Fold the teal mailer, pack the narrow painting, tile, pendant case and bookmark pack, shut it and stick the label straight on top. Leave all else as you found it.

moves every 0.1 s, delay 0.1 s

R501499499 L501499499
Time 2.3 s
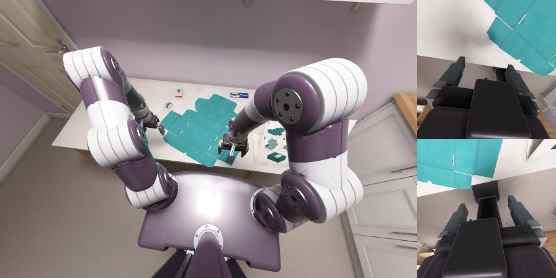C562 R527660316500600499599499487094e539539290 L426672351500600500599500487094e439553321

B500503498
B498511492
B497521485
B496531478
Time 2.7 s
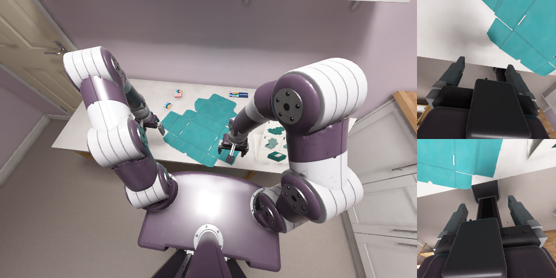C562 R526660316500600499599500487094e538539290 L426671351500600499599500487094e438553320

B494540471
B493548466
B493555462
B493560458
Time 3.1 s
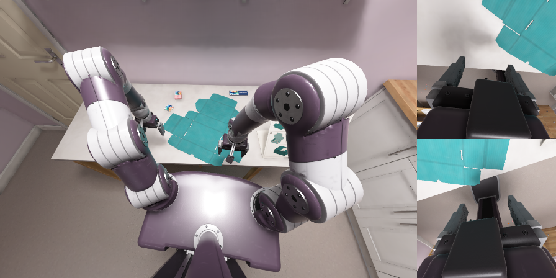C562 R526660317500600499599500487094e541539291 L426671352500600500599500487094e441553320

B493562455
B493563455
B493563456
B493560457
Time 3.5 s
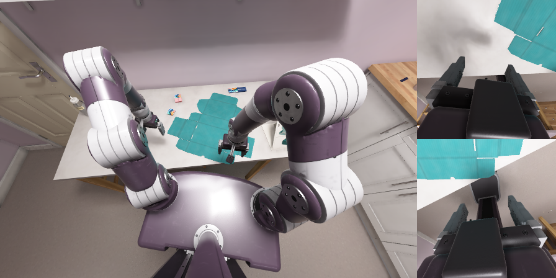C562 R527660317500600499599499487094e542539291 L426672352500600500599500487094e442553320

R501500499 B493555460
B494549465
B495542470
B495533477
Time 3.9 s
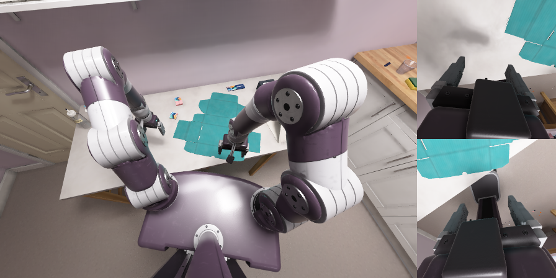C562 R527660317501600499599499487094e542539290 L427672352501600500599499487094e442553320

B496523484
B498513491
hold
hold
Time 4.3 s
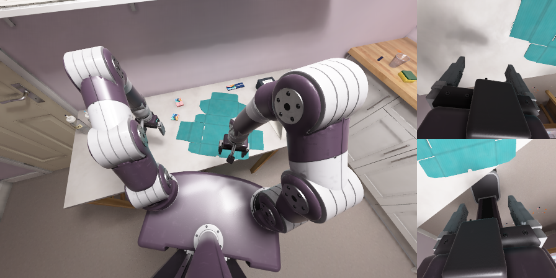C562 R528660316501600499599499487094e541539290 L427672352501600500599499487094e441553321

hold
hold
hold
hold
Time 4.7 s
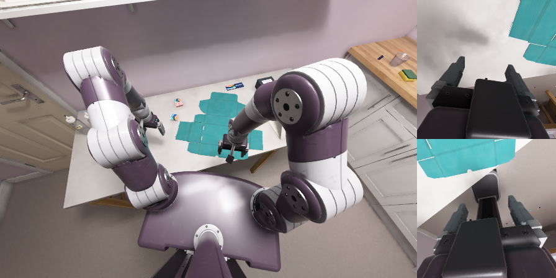C562 R526660316500600499599499487094e538539290 L426672351500600499599500487094e439553321

hold
hold
R515501518500491500460 L517501518500512500460
R527502538500482500460 L533503537500525500460
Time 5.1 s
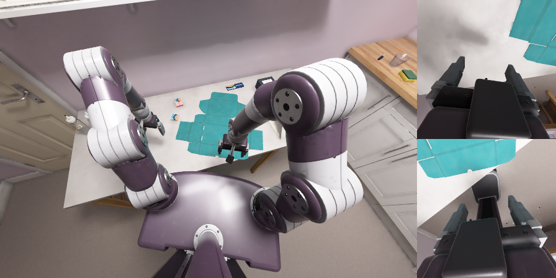C562 R527660318501600499599499489094e539539290 L427672353500600500599499484094e439553321

R532502547500480500460 L540504544500529500460
R533503547501480499460 L540504544500529500461
R533502545501480499464 L539503543501529500500
R532501543501480499500 L538503542501529499500
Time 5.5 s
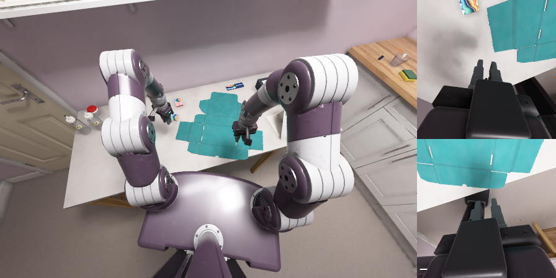C563 R540662338500600498598501519016e545543300 L443674372500600499583500444016e448560330

R531501543501479499500 L538503542501529499500
R531502544501479499500 L538505542501529500500
R531503545501480499500 L537511541501529500500
R531502545501480499500 L534519538501529499500
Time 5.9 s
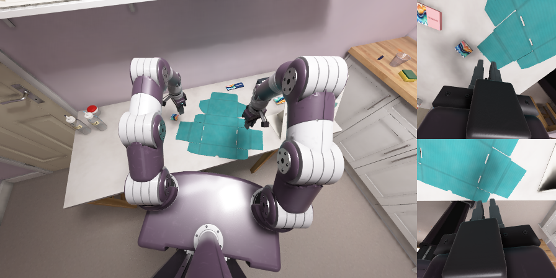C562 R553663358500600498587501549016e552551312 L460676392499600499550499414016e459570339

R531502545502480499500 L524533527501529499500
R531503544502480499500 L514547516501529499500
R529510541501479499500 L506555506501529499500
R526519538501479499500 L501553500502527500500
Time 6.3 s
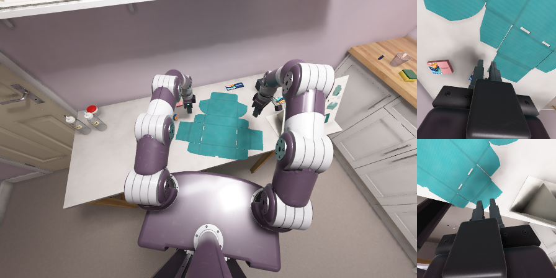C563 R566665378500600499568501574016e559562322 L469693403500600498508498400016e464591347

R519534528501480500500 L500533499502517500500
R511546516501480500500 L500510499
R505551507502480499500 L499500498
R501553501502479499500
